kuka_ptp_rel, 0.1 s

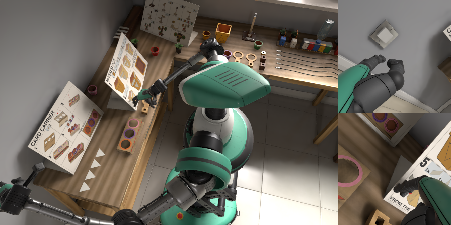R joints 29 74 -66 110 23 -37 61, 416 -312 824, 0 -1 -100, 100 7 0, 96, tips 15 -11 123, 24 104 125, 6 106 125, -10 40 66, -21 39 60. L joints 79 51 -33 67 64 -91 -7, 586 434 1248, 0 0 -100, -99 16 0, 44, tips 52 -87 76, 27 -140 101, 4 -153 102, -10 -38 59, -21 -38 55. Torso joints 353. Base. Camera 45 567 2153, 13 -54 -83, -97 -23 0

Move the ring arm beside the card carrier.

R: PTP_REL {A1 -0.62, A2 -1.20, A3 -0.12, A4 -1.51, A5 -1.22, A6 0.63, A7 0.46}
R: GRIP(78.9)
R: SET_thumb({thumb_x 0.0, thumb_y 5.3, thumb_z -0.4})
R: SET_index({index_x 0.0, index_y -5.3, index_z 0.1})
R: SET_middle({middle_x 0.0, middle_y -5.2, middle_z 0.0})
L: GRIP(44.6)
